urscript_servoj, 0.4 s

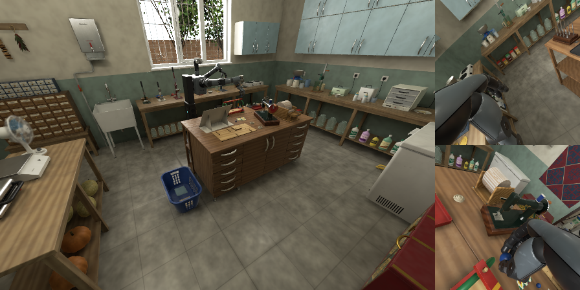R joints 51 94 -49 99 -119 87 -89, 535 -457 260, 1 0 -100, 36 -93 1, 12, tips 16 33 123, 25 61 124, 6 61 125, -13 42 57. L joints 59 52 -30 110 54 -99 50, 618 174 410, 0 0 -100, -100 0 0, 96, tips 17 13 122, 29 -106 123, 6 -107 125, -18 -107 121. Torso joints 705. Base. Camera -948 -2326 895, 41 74 -53, 86 -50 -2
servoj([0.8884, 1.6416, -0.8586, 1.7361, -2.0753, 1.5217, -1.5609]) # right
rq_move(223) # right
set_thumb([0.016, 0.033, 0.123]) # right
set_index([0.025, 0.061, 0.124]) # right
set_middle([0.006, 0.061, 0.125]) # right
set_ring([-0.013, 0.042, 0.057]) # right
servoj([1.0334, 0.9122, -0.5149, 1.9238, 0.9343, -1.7356, 0.8809]) # left
rq_move(0) # left
set_thumb([0.017, 0.013, 0.122]) # left
set_index([0.029, -0.106, 0.123]) # left
set_middle([0.006, -0.107, 0.125]) # left
set_ring([-0.018, -0.107, 0.121]) # left
set_torso([0.705])
set_base([0.000, 0.000, 0.0000])

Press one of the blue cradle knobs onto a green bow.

servoj([0.9188, 1.5671, -0.8594, 1.7456, -2.1058, 1.5856, -1.5264]) # right
rq_move(255) # right
set_thumb([0.021, 0.066, 0.107]) # right
set_index([0.024, 0.043, 0.118]) # right
set_middle([0.006, 0.043, 0.116]) # right
set_ring([-0.013, 0.041, 0.057]) # right
servoj([1.0334, 0.9125, -0.5141, 1.9252, 0.9347, -1.7362, 0.8816]) # left
set_base([0.000, 0.000, 0.0002])
